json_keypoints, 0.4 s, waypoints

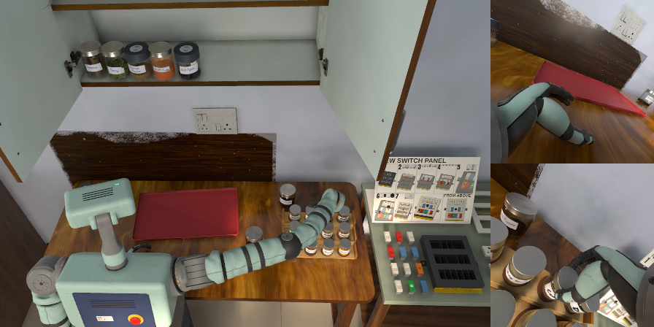R 511 -713 854, 0 1 -100, 97 -23 0, 41, tips 13 10 105, 18 63 106, 3 63 105. L 347 32 748, 24 -91 -34, -97 -26 0, 66, tips 13 0 104, 18 -79 106, 3 -79 106. Base. Camera -562 -459 2267, 68 5 -73, 3 -100 -4
{"right": {"points": [511.3, -713.6, 973.8, 482.0, -705.9, 853.8, 540.9, -719.9, 853.8], "thumb": [13.1, 10.0, 104.8], "index": [17.6, 62.8, 105.7], "middle": [3.3, 63.5, 104.8]}, "left": {"points": [317.7, 140.9, 789.5, 305.1, 20.8, 748.5, 388.3, 43.0, 748.3], "thumb": [13.0, -0.1, 104.4], "index": [18.0, -79.0, 105.7], "middle": [3.5, -78.6, 105.7]}, "base": [0.0, 0.0, 0.000]}

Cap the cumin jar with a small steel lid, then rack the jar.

{"right": {"points": [510.8, -713.4, 966.1, 478.7, -705.2, 846.1, 543.3, -720.5, 846.2], "thumb": [13.0, 6.7, 104.9], "index": [17.7, 66.3, 105.8], "middle": [3.3, 66.9, 105.0]}, "left": {"points": [316.8, 141.0, 789.3, 304.4, 20.7, 748.5, 388.2, 43.7, 748.0], "thumb": [12.8, -0.1, 104.4], "index": [17.8, -79.2, 105.7], "middle": [3.6, -77.9, 105.5]}, "base": [0.0, 0.3, 0.000]}
